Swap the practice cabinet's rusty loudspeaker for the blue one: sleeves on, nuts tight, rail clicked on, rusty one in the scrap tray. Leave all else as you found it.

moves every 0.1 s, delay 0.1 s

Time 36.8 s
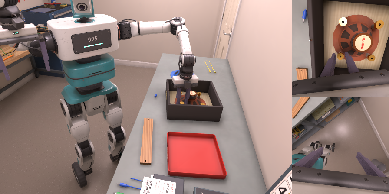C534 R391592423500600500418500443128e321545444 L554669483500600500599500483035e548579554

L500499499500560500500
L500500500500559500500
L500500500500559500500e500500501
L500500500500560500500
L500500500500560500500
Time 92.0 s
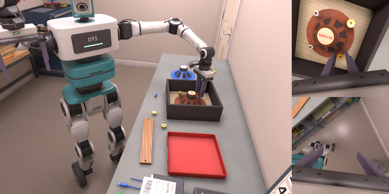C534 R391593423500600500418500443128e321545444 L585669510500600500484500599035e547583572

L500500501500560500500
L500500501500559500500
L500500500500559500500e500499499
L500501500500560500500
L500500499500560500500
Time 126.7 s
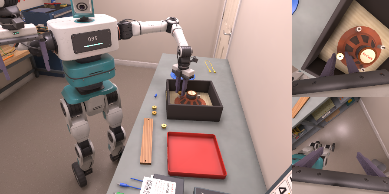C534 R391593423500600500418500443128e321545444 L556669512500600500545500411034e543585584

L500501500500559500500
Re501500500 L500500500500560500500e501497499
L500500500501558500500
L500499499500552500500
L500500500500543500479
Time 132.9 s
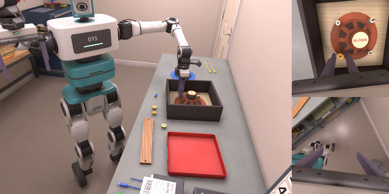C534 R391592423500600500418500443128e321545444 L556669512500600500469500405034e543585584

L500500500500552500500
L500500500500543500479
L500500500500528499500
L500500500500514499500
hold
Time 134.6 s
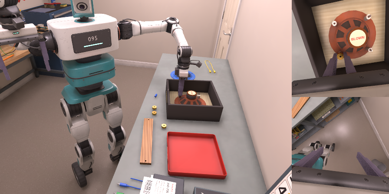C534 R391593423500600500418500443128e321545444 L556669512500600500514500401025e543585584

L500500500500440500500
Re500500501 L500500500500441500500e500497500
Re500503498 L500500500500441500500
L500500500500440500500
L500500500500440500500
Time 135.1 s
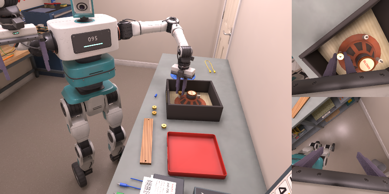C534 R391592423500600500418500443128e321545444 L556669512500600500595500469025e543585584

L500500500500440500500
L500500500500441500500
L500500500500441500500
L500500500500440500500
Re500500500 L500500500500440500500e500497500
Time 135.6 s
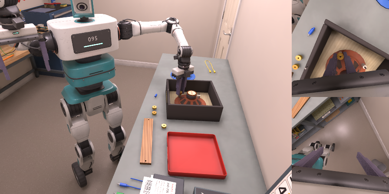C534 R391593423500600500418500443128e321545444 L556669512500600500569500572025e543586584

L500500500500440500500
L500500500500441500500
L500500500500441500500
L500500500500440500500
L500500500500440500500
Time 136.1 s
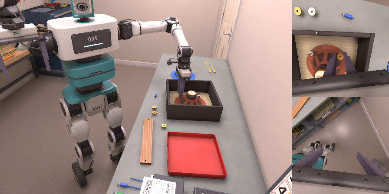C534 R391593423500600500418500443128e321545444 L556669512500600500465500594025e543585584

L500500500500443500500
L500500500500454500500
Re500500500 L500500500500468500510e500497499
L500500500500485500500
L500500500500503500500
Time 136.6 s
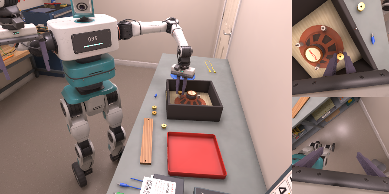C534 R391593423500600500418500443128e321545444 L556669512500600500407500537025e543585584

L500500500500528500500
L500500500500549500500
L500500500500558500500
L500500500500559500500
L500500500500559500500
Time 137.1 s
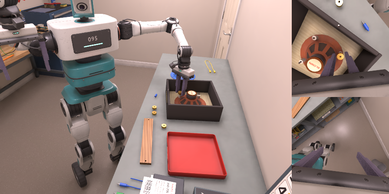C534 R391593423500600500418500443128e321545444 L556669512500600500455500589035e543585584

Re500500500 L500500500500560499500e500497500
L500500500500560499500
L500499499500560500500
L500500500500559501500
L501500500500559500500
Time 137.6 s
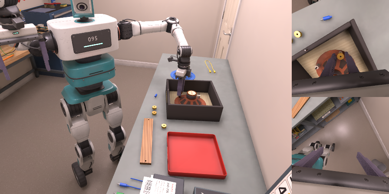C534 R391593423500600500418500443128e321545444 L556669512500600500561500579035e543585584

L500500500500560500500
L499500500500560500500
L500500500500559500500e499498501
L500501501500559500500
L500500500500560500500
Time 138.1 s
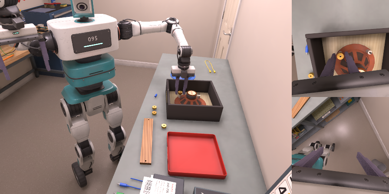C534 R391592423500600500418500443128e321545444 L556669512500600500598500480035e543585584

L500500500500560500500
L500500500500559500500
L500500500500559500500
Re500500501 L500500500500560500500e500497499
L500500500500560500500
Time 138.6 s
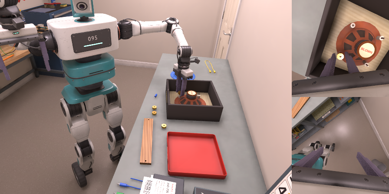C534 R391593423500600500418500443128e321545444 L556669512500600500525500403035e543585584

L500499500500559500500
L500500500501558500500
L500501500501552500500
L500500500500543500479
L500500500500528500500
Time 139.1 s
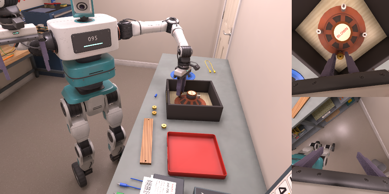C534 R391593423500600500418500443128e321545444 L556669512500600500429500430035e543585584

L500500500500514500500
hold
hold
hold
hold
L500500500500489500500
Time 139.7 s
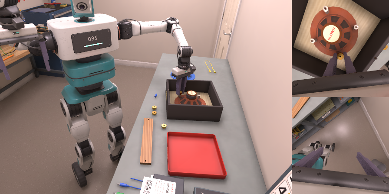C534 R391593423500600500418500443128e321545444 L556669512500600500417500445024e543585584

L500500500500475500500
Re500500501 L500500500500459500500e500497500
L500500500500447500500
L500500500500442500500
L500500500500441500500
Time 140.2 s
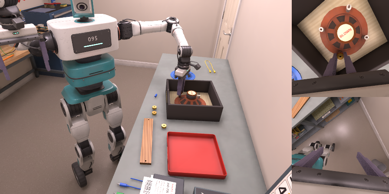C534 R391593423500600500418500443128e321545444 L556669512500600500481500402024e543585584

L500500500500440500500
L500500500500440500500
L500500500500440500500
Re501500500 L500500500500440500500e500497499
L500500500500441500500
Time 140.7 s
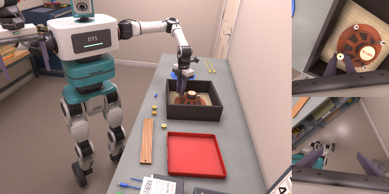C534 R391593423500600500418500443128e321545444 L556669512500600500580500440024e543585584

L500500500500441500500
L500500500500440500500
L500500500500440500500
L500500500500440500500
L500500500500441500500
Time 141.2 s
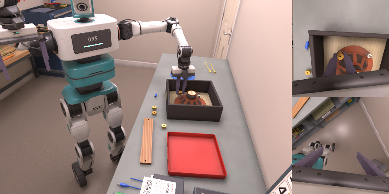C534 R391593423500600500418500443128e321545444 L556669512500600500589500546024e543585584

L500500500500441500500e499498500
L500500500500440500500
L500500500500440500500
L500500500500440500500
L500500500500440500500
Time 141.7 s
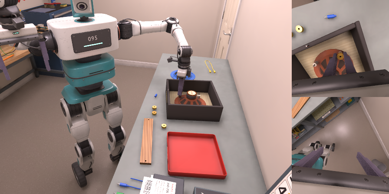C534 R391593423500600500418500443128e321545444 L556668512500600500509500600024e543585584

Re500500501 L500500500500441500500e500498500
L500500500500441500500
L500500500500443500500
L500500500500453500500
L500500500500467500510
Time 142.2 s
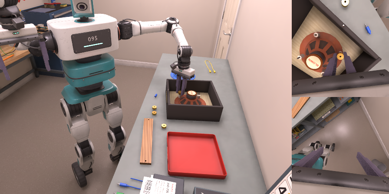C534 R391593423500600500418500443128e321545444 L556668512500600500413500549024e543585584

hold
L500500500499504500500
L500500499500528500500
L500500500500549500500
Re500501500 L500500500500558500500e500497500
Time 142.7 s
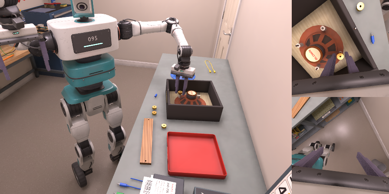C534 R391592423500600500418500443128e321545444 L556668512500600500421500561034e543586584

L500500500500559500500
L500499499500560500500
L500500501500560500500
L500500500500560500500
L500500500500559500500
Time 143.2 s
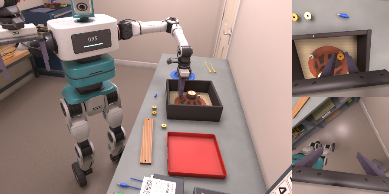C534 R391592423500600500418500443128e321545444 L556668512500600500520500598034e543585584

L500500500500559500500
Re500500500 L500500500499560500500e500497501
L500500500500560500500
L501500500500559500500
L500501500500559500500
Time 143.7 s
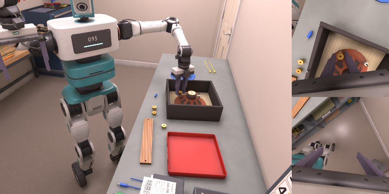C534 R391593423500600500418500443128e321545444 L556668512500600500597500524034e543585584

L500500500500560500500
L500499500500560500500
L500500500500559500500
L500500500500559500500e499498500
L500500500500560500500
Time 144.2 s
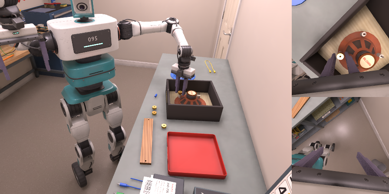C534 R391592423500600500418500443128e321545444 L556668512500600500555500417034e543585584

L500500500500560500500
L500501500500559500500
L500500500500559500500
L500500500500558500500
Re500500501 L500500500500552500500e500497499
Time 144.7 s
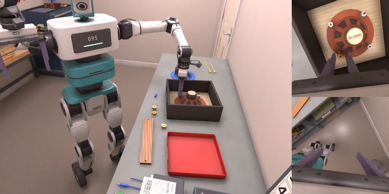C534 R391593423500600500418500443128e321545444 L556668512500600500459500409034e543586584

Re501503499 L500500500500543500479
L500499500500528500500
L500500501501514500500
L500500500
L500500500500501500500
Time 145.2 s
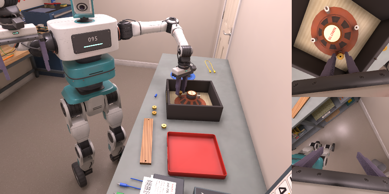C534 R391592423500600500418500443128e321545444 L556668512500600500417500445025e543585584

hold
hold
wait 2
L500500500500488500500
L500500500500475500500
L500500500500460500500
